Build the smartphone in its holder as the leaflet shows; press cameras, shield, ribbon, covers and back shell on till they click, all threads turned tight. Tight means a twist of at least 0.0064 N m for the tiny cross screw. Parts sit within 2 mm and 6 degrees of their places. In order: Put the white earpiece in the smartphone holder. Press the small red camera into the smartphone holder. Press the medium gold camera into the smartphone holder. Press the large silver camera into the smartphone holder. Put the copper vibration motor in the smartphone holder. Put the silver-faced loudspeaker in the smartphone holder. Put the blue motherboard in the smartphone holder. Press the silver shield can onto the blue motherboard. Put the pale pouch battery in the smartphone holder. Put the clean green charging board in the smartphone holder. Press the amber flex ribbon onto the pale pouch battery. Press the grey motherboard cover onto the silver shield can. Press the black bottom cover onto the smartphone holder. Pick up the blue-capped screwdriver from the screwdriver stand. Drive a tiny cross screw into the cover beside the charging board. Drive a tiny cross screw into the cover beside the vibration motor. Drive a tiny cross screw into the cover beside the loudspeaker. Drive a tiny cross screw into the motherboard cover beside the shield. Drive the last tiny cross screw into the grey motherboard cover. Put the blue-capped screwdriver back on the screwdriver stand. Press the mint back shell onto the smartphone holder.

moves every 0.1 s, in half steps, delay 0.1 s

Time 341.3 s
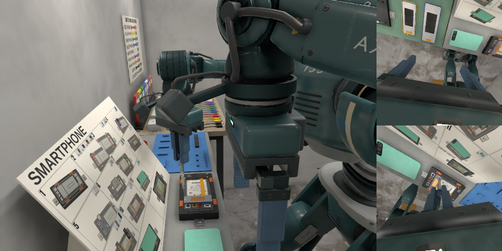C520 R493570386501600499422502563013e501526461 L517549314501600500499500600110e566514260

R503506499499432502500
R504504500499476502500
R504502500
R503502499
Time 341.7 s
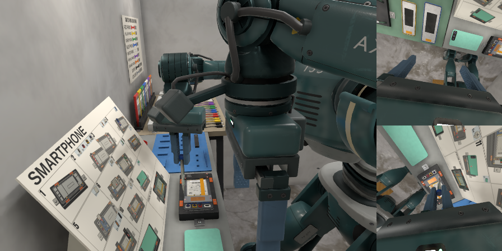C520 R494571386501600499404501526013e501527461 L517549314501600500499500600110e566514260

R500504500
R500504500
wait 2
R497498501
R496494500
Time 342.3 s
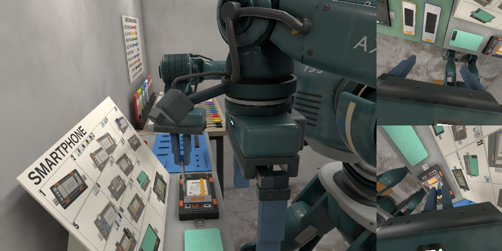C520 R494571386501600499404501526013e501528461 L517549314501600500499500600110e566514260

R500496500
hold
R502502501
R502502501
